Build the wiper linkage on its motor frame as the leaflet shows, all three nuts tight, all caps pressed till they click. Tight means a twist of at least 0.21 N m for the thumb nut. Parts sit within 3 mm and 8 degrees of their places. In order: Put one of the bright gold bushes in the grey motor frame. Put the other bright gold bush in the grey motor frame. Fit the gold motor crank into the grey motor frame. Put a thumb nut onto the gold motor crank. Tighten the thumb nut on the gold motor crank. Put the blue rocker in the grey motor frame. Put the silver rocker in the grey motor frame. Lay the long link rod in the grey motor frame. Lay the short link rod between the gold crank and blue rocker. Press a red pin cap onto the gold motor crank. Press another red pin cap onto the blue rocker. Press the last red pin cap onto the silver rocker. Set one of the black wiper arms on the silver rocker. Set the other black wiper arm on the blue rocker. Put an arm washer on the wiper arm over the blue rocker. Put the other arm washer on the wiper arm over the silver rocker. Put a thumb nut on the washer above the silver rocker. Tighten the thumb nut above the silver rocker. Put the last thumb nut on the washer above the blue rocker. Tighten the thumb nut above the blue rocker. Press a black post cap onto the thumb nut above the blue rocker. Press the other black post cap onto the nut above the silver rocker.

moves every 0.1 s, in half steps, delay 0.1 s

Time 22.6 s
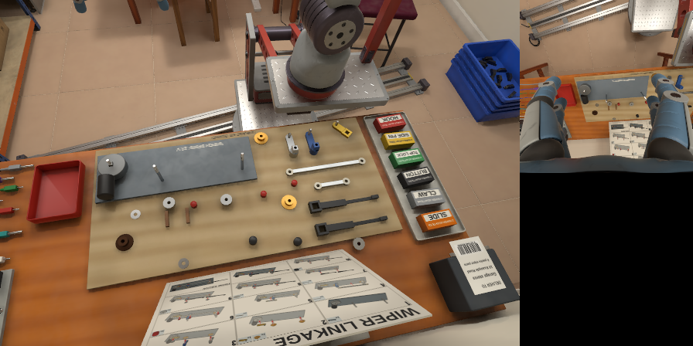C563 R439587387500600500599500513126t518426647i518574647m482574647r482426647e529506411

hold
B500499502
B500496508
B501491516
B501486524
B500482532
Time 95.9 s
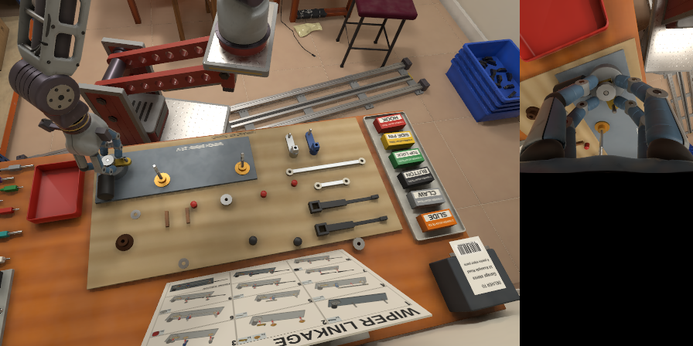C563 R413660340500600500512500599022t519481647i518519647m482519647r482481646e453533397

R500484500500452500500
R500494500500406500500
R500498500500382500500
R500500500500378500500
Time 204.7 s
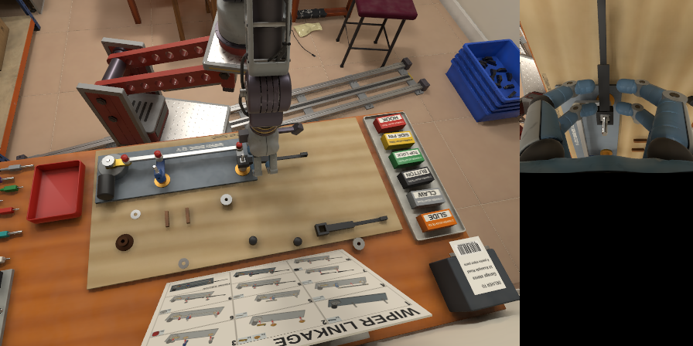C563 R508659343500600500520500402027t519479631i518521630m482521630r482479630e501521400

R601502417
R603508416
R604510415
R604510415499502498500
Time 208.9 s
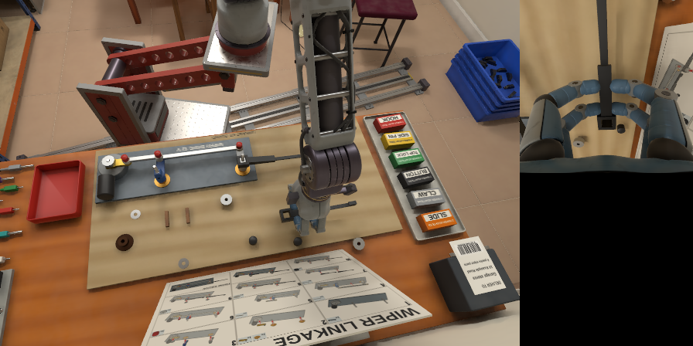C563 R530663309501600500519500402011t519486629i518513630m482513630r482486630e513540380

R373478528
R373478528
R373476528
R375476527
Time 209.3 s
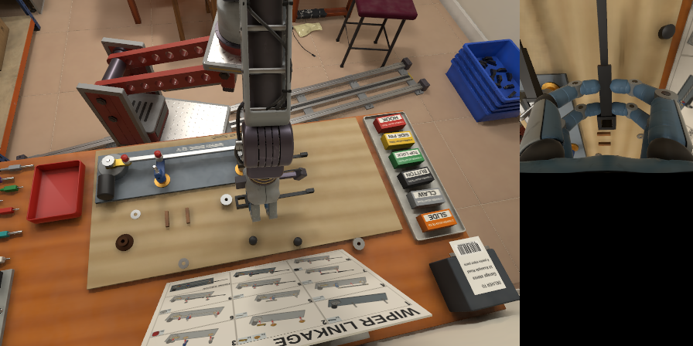C563 R504658315500600500518500402011t519486629i518513630m482513630r482486630e499532385

R375476527
R374478529
R374476529
R376478528
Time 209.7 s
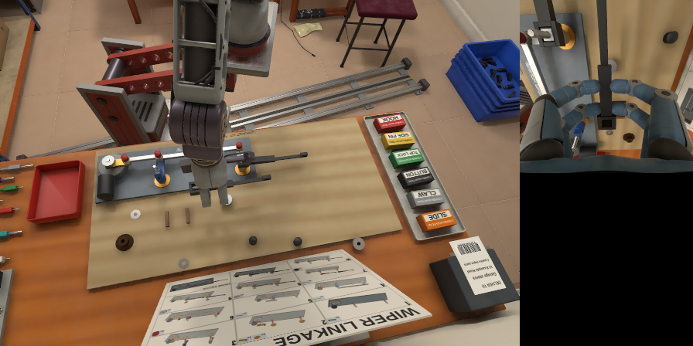C563 R478653321500600500518500402011t519486629i518513630m482513630r482486630e486528391

R388480525
R409482520
R441488514
R475496506
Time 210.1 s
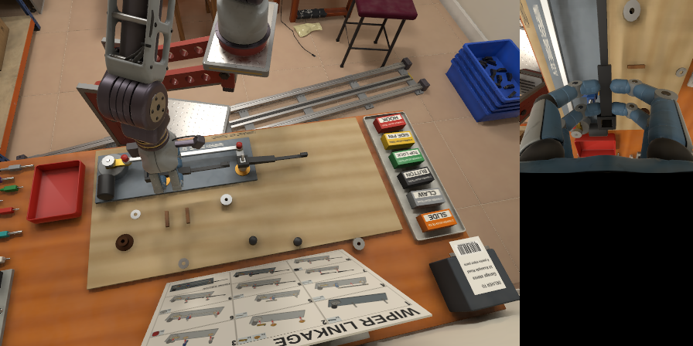C563 R455649326500600500518500402011t519486629i518513630m482513630r482486630e475526396

R496500501
hold
hold
R509502513500502500500
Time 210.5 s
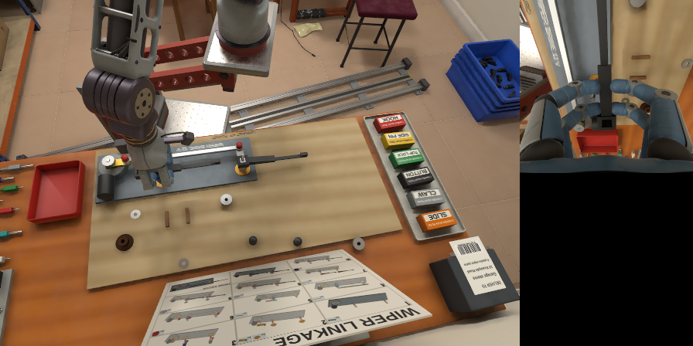C563 R451649327500600500518500402011t519486629i518513630m482513630r482486630e474526396

R517506527
R520508532500502500500
R517510527
R510514518500502500500
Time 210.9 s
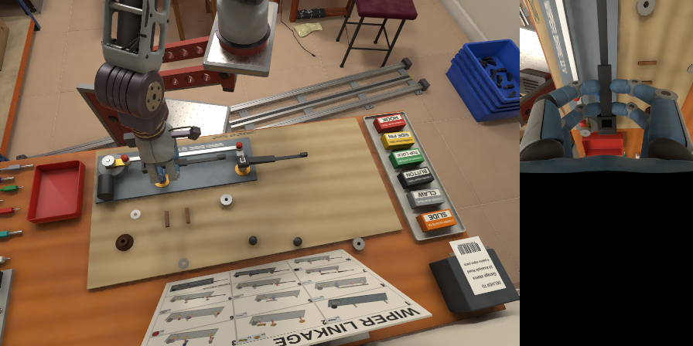C563 R455650332500600500517500401011t519486629i518513630m482513630r482486630e475524399

R505518507t500505498
R501522502
R501526502
R500530500
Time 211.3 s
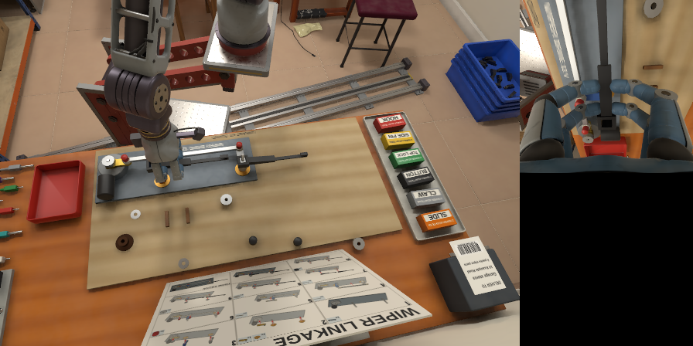C563 R455654334500600500516500401011t519485630i518513630m482513630r482486630e475524398

R500532500
R500528500
R500522500
R499512498
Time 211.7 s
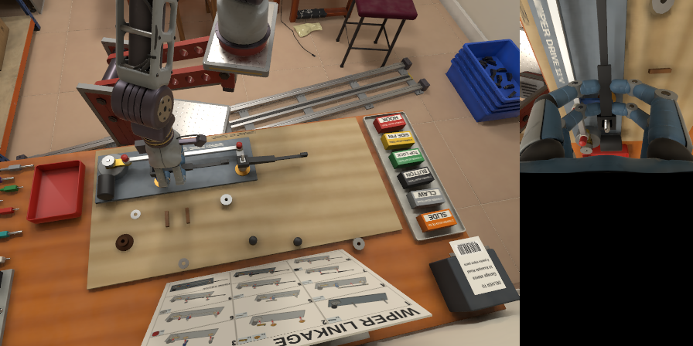C563 R456660334500600500516500401011t519485630i518513630m482513630r482486630e474527394

hold
hold
R501508502500496500500
R501518502500492500500
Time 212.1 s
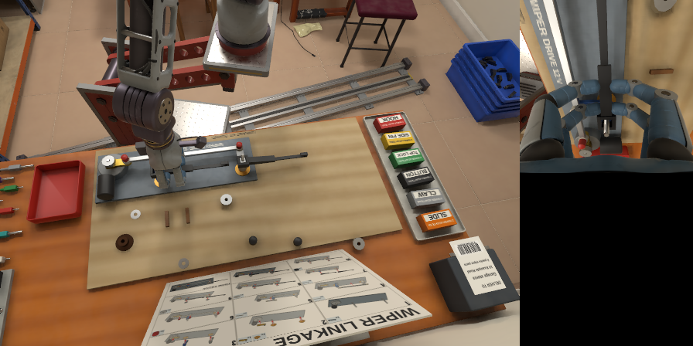C563 R455661334500600500517500401011t519485630i518513630m482513630r482486630e474528394

R501516502
hold
hold
hold
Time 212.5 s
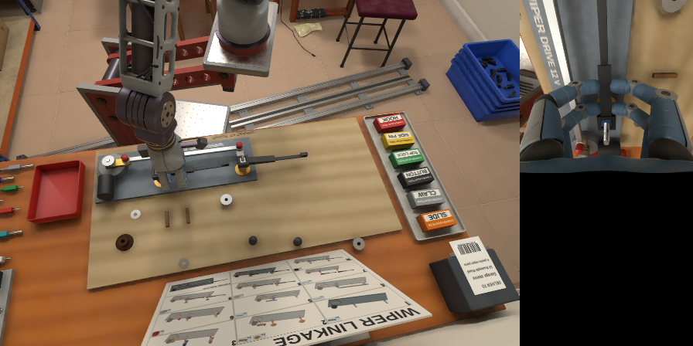C563 R456664334500600500520500402011t519485630i518513630m482513630r482486630e474529392

Rt500503499i500495497m500494497r500506497
Rt500499500i500499500m500499500r500501500
Ri500501500m500501500r500499500
hold
Rt500499500i500501500m500501500r500499500
